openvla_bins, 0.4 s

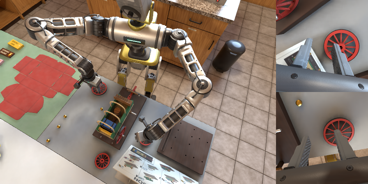R -266 -24 938, -2 48 88, -89 -40 20, 46. L 14 257 874, -33 37 87, 90 -13 41, 38. Base. Camera 953, 2 -48 -88

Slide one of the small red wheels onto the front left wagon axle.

128 128 128 128 128 128 106 151 129 134 76 189 117 88 128 128 128
